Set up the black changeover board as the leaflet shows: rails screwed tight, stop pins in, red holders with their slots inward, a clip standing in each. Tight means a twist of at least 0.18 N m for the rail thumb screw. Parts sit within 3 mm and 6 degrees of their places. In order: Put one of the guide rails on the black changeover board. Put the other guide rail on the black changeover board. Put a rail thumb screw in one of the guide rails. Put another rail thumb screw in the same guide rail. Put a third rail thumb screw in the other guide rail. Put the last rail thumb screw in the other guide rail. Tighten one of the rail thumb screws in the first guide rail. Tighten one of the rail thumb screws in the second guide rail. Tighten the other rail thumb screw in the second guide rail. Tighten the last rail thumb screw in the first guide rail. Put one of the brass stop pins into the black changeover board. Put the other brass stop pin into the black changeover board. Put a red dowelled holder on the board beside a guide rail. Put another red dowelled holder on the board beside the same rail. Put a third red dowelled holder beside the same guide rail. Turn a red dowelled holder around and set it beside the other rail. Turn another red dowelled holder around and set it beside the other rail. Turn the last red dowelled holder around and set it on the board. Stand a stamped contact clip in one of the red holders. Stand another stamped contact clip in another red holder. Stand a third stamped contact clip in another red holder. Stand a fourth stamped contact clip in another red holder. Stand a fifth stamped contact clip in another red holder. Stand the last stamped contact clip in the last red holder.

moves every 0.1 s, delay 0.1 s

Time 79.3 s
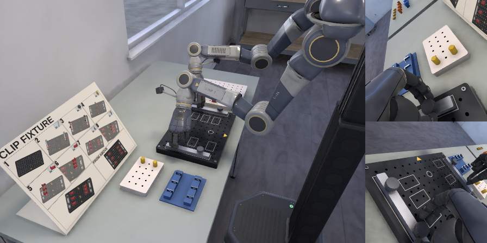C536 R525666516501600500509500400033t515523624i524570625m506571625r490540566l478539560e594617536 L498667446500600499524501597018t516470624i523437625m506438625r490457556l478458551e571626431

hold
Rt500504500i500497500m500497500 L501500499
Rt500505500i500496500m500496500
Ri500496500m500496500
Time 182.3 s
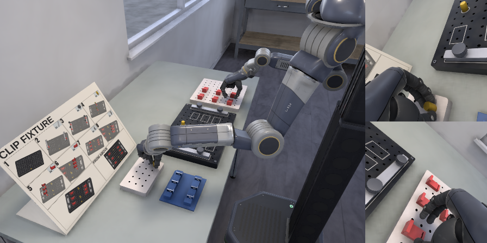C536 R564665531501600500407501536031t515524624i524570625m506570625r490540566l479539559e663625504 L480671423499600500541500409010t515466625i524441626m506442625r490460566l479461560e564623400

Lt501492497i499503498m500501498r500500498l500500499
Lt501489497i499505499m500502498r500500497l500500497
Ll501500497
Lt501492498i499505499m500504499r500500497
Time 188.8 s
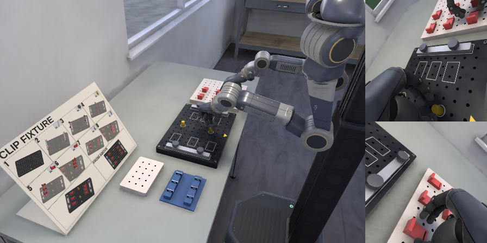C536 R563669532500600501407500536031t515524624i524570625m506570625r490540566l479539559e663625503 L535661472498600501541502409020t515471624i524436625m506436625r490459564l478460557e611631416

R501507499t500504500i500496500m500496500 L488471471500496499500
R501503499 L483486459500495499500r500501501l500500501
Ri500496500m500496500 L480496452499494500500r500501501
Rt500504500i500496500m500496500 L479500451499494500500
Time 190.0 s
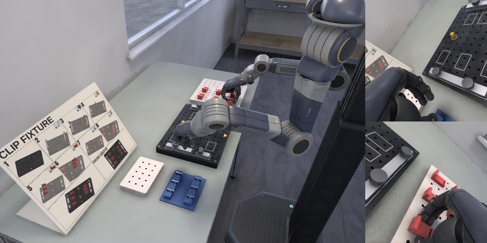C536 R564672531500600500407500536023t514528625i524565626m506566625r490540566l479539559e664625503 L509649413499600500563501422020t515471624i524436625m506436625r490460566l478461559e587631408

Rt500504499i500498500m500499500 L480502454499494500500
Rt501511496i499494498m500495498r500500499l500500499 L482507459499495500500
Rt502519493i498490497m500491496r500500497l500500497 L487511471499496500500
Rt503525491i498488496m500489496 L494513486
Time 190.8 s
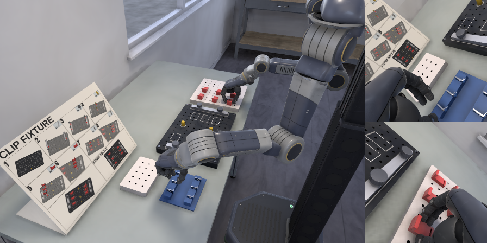C536 R564672531500600500407500536018t514531625i523564625m507564625r490540562l479539556e664625503 L499655392500600500570500428020t515471624i524436625m506436625r490460566l478461559e580629401

Rr500500497l500500498
hold
Rr500501497l500500498
L501500502
hold
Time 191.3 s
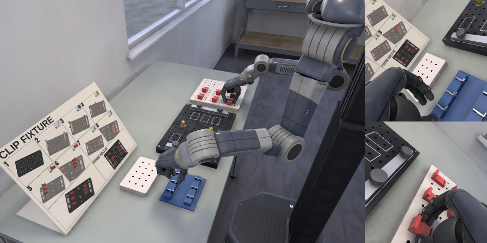C536 R564672531500600500407500536018t514531625i523564625m507564625r491541558l479540552e664625503 L499655392500600499570500428020t515471624i524436625m506436625r490460566l478461559e580629401

Rm499491496r499501499l500501499
hold
hold
R500495501r500502499l500501499
R500488501
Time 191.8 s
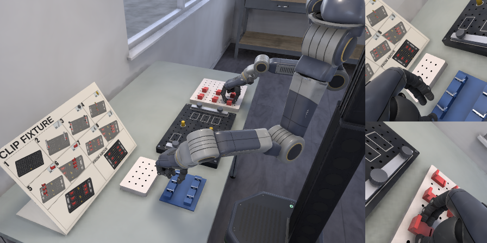C536 R564672531500600500407500536018t514531625i523564625m506564625r490542556l478541551e664625503 L499655392500600499570500428020t515471624i524436625m506436625r490460566l478461559e580629401

R500477500
R499469497
R495469485
R490474471
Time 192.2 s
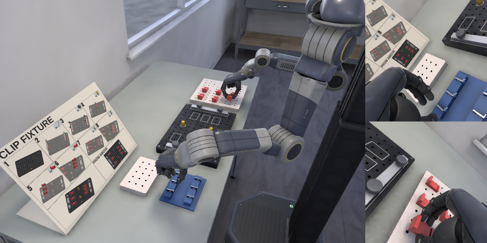C536 R563661530500600501407499536018t514531625i523564625m506564625r490543556l478542550e662626505 L499655392500600499570499428020t515471624i524436625m506436625r490460566l478461559e580629401

R486485460
R483495454
R483500453
R483500453499500499500
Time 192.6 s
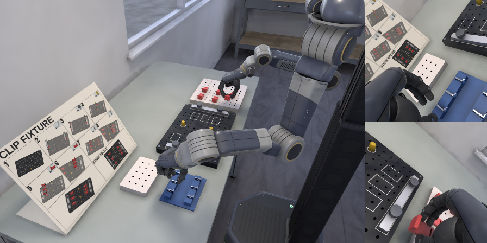C536 R556656512500600501407499536018t514531625i523564625m506564625r490543556l478542550e654629511 L499655392500600499570499428020t515471624i524436625m506436625r490460566l478461559e580629401

R483500453
R483500453
R483500453
R483499453
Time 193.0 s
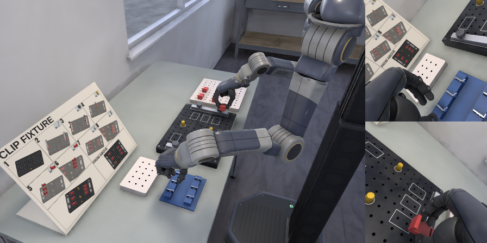C536 R549656493500600501407500536018t514531625i523564625m506564625r490543556l478542550e640632516 L499655392500600499570499428020t515471624i524436625m506436625r490460566l478461559e580629401

R482499453
R483500453
R483499453
R483500453
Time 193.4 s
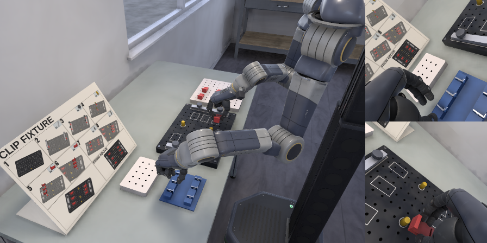C536 R539656469500600501407500536018t514531625i523564625m506564625r490543556l478542550e611629515 L499656392500600499570499428020t515471624i524436625m506436625r490460566l478461559e580629402

R485504456
R487509462
R492517476
R497523490
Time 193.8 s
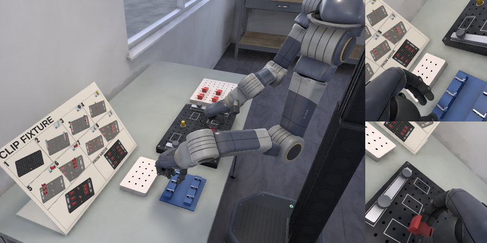C536 R532659451501600501407500536018t514531625i523564625m506564625r490543556l478542550e599624507 L499656392500600499570499428020t515471624i524436625m506436625r490460566l478461559e580629402

R500521499
R502516501
R502508501
hold
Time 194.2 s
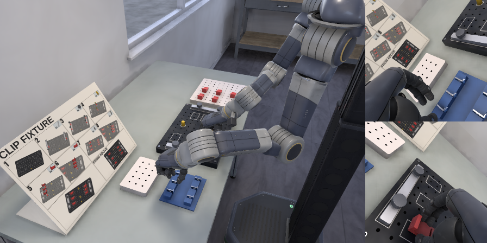C536 R532668450501600500407501536018t514531625i523564625m506564625r490543556l478542550e600624507 L499655392500600499570499428020t515471624i524436625m506436625r490460566l478461559e580629402

L501499500
hold
hold
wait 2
R501499501
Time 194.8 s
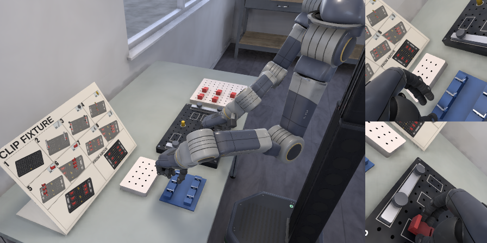C536 R532668450500600500407500536018t514531625i523564625m506564625r490543556l478542550e600624507 L499655392500600499570500428020t515471624i524436625m506436625r490460566l478461559e580629402

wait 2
R503499501499500499500
R504498501498500499500
R503499500
R502502500
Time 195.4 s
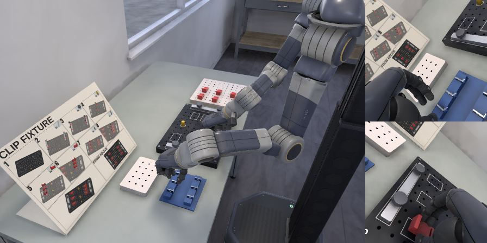C536 R533668450501600498407502536018t514531625i523564625m506564625r490543556l478542550e601625507 L499655392500600499570500428020t515471624i524436625m506436625r490460566l478461559e580629402

R501504500
R501505501
R501506501
R502506501
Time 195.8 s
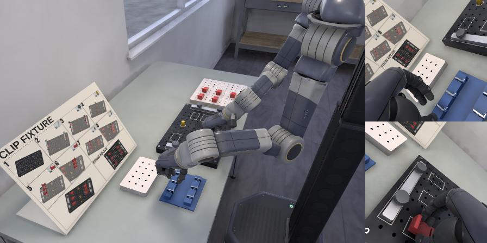C536 R533670450502600498407502536018t514531625i523564625m506564625r490543556l478542550e601625507 L499655392500600499570500428020t515471624i524436625m506436625r490460566l478461559e580629402

R502503500
hold
hold
R501501501t501512497i500494499m500495499
Rt501500500i500499500m500499500
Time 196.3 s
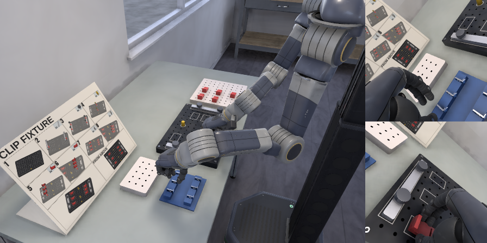C536 R533671450501600498407502536018t514531625i523564625m506564625r490543556l478542550e601625507 L499655392500600499570500428020t515471624i524436625m506436625r490460566l478461559e580629402

Rt500499500i500502500m500502500
Rt500498500i500503500m500503500
Rt500497500i500504500m500504500
Ri500504500
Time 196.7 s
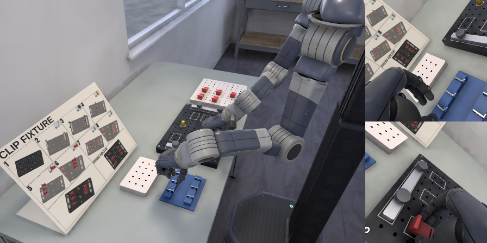C536 R533671450501600498407502536023t514529625i524566625m506567625r490543556l478542550e601625507 L499655392500600499570500428020t515471624i524436625m506436625r490460566l478461559e580629402

Rt500497500m500501500
Rt500497500i500503500
Rt500496500i500503500
hold
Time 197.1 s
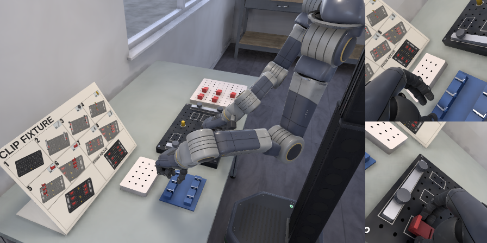C536 R533671450501600498407502536027t514527625i523569625m506568625r490543556l478542550e601625507 L499655392500600499570500428020t515471624i524436625m506436625r490460566l478461559e580629402

R502497501
R502491500
R501481502i500498500m500499500r500498502l500499502
R502470506t501500500r500499504l500499503
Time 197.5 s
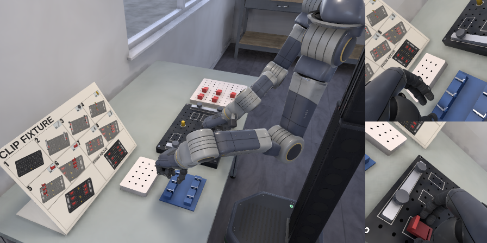C536 R533668450501600498407502536031t514524625i524571625m506569625r490543556l478542551e601625507 L499655392500600499570499428020t515471624i524436625m506436625r490460566l478461559e580629402

R504471518t501499500i500499500m500501500r500498507l501498506
R506481535l501499503
R508491547r500500504l500500502
R509497551r500500502l500500502
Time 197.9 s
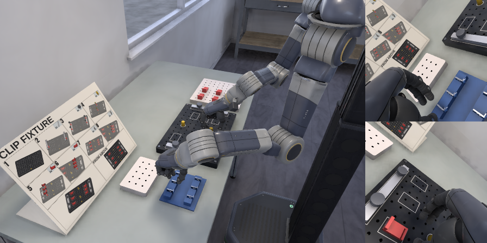C536 R534658461501600498407502536031t515523625i524569625m506569625r490541563l479540556e604626511 L499656392500600500570500428020t515471624i524436625m506436625r490460566l478461559e580629402

R509500551501500500500r500500502
R509500550r500500502
R509500550r500500502l500500502
R508500551r500499501
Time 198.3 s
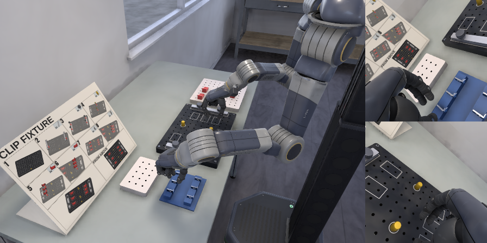C536 R538658486502600499406502535031t515523625i524570625m506569625r490541565l478540558e625632518 L499655392500600500570500428020t515471624i524436625m506436625r490460566l478461559e580629402

R508500551501500501500r500499501
R509499551l501499501
R509499551
R509500551
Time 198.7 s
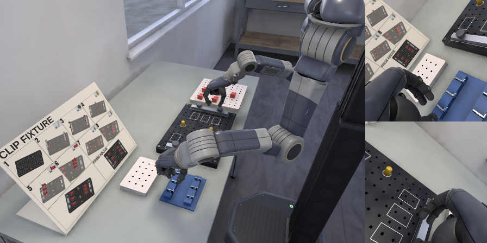C536 R541658506501600499406501535031t515523625i524570625m506569625r490540566l479539559e636632516 L499655392500600499570500428020t515471624i524436625m506436625r490460566l478461559e580629401

R509500551
R509500551
R508503547
R507510541501500500500
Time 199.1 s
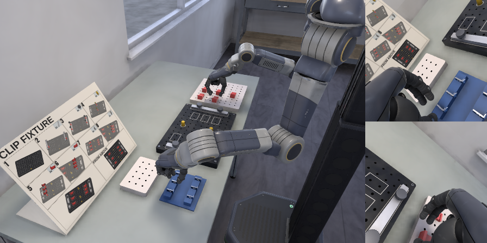C536 R544658528501600499406501535031t515523625i524570625m506569625r490540566l479539560e642632512 L499655392500600499570500428020t515471624i524436625m506436625r490460566l478461559e580629401

R506515529
R504515513
R502511503
R501505500
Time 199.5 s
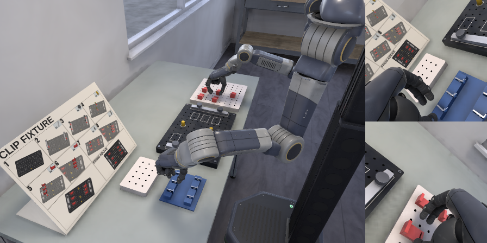C536 R546664539501600500406501535031t515523625i524570625m506569625r490540566l479539560e643631510 L499655392500600499570499428020t515471624i524436625m506436625r490460566l478461559e580629401

hold
hold
hold
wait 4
R501503500500500501500
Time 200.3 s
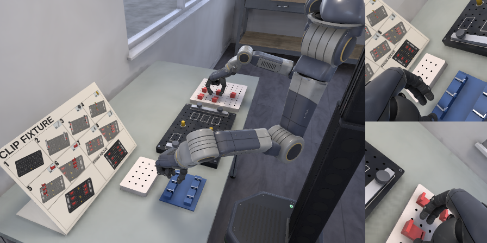C536 R546665538501600500406501535031t515523625i524570625m506569625r490540566l479539560e643631510 L499655392500600499570499428020t515471624i524436625m506436625r490460566l478461559e580629401

R501507500500501502500
R501511500
R501513500
R501512500
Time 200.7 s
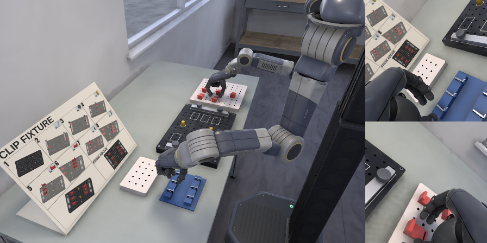C536 R546668538499600500407499536031t515523625i524570625m506569625r490540566l479539560e645631509 L499655392500600499570499428020t515471624i524436625m506436625r490460566l478461559e580629401

R501509500
R501505500
hold
Rt500505500i500497501m500497501
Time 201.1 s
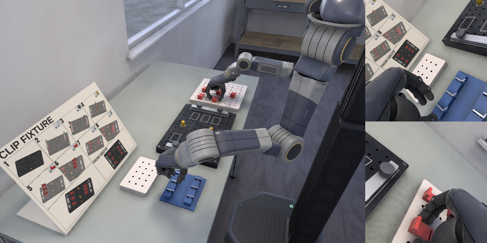C536 R546672538499600500407499536031t515523625i524570625m506569625r490540566l479539560e645631509 L499655392500600499570499428020t515471624i524436625m506436625r490460566l478461559e580629401

R501501501t500506500m500496501
Ri500496500m500495500
Rt500506500i500493500m500494500
Rt500506500m500494500
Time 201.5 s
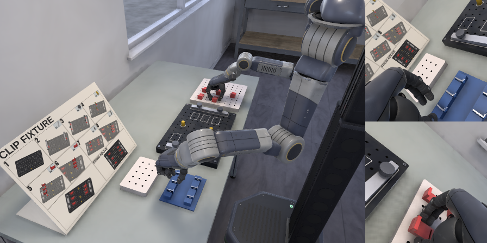C536 R546672538499600500407499536025t515526625i524567626m506566626r490540566l479539560e645631509 L499655392500600499570500428020t515471624i524436625m506436625r490460566l478461559e580629401

Rt500507500i500494500m500499500
Rt500504499i500497499m500498499
Rt501512497i499494498m500494498r500500499l500500499
Rt501520494i498491497m500490496r500500497l500500497
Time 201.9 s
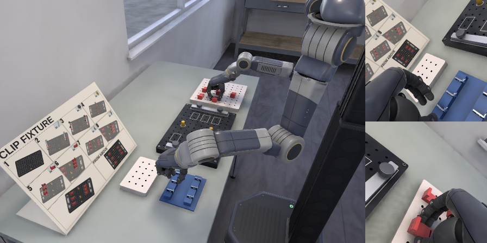C536 R546672538499600500407499536021t515527626i524563626m506563626r490540566l479539560e645631509 L499655392500600499570500428020t515471624i524436625m506436625r490460566l478461559e580629401

Rt502526491i498488496m499488495l501500497
Rr500500497
R502500500i498487496m499488495r500500497l501501497
R502495500r500500497
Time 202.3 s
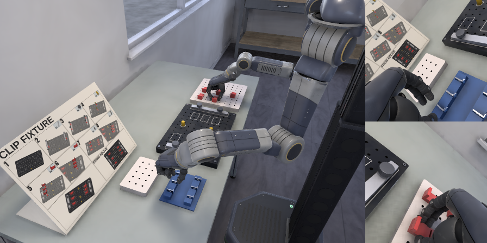C536 R546672538499600500407499536018t515529625i524562626m506562626r490540563l479539557e645631509 L499655392500600499570500428020t515471624i524436625m506436625r490460566l478461559e580629401

R501488500r500500497
R501477500r500500497l500500498
R500468498
R495467486
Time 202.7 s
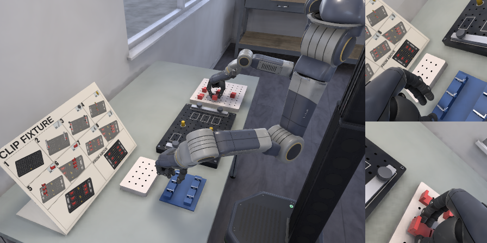C536 R546666538499600500407499536018t515529625i523562626m506562626r491540560l479540554e645631509 L499655392500600499570499428020t515471624i524436625m506436625r490460566l478461559e580629401

R490472472r500501498l500501498
R486484461
R484495455
R483499453r499501499l500501499
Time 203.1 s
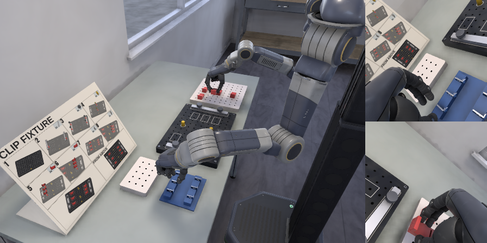C536 R542655527499600500407499536018t515529625i523562626m506562626r491540557l479541552e640632513 L499655392500600499570499428020t515471624i524436625m506436625r490460566l478461559e580629401

R482500452
R482500452
R483500453499499499500r500502499
R483499453
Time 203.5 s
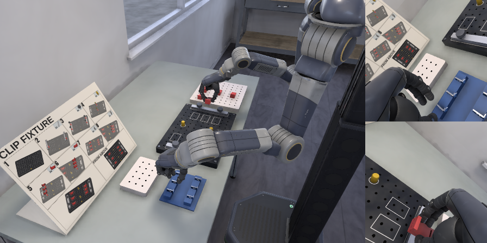C536 R532655503500600500407500536018t515529625i523562626m506562626r490541556l478542551e625632518 L499655392500600499570499428020t515471624i524436625m506436625r490460566l478461559e580629401

R483499453
R483500453e459490498
R483500452
R483499453
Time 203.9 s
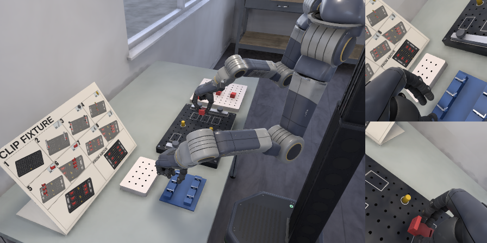C536 R524655482500600500407500536018t515529625i523562626m506562626r490543556l478542551e607627517 L499655392500600499570499428020t515471624i524436625m506436625r490460566l478461559e580629402

R484499453
R485503456
R487509462
R492517476
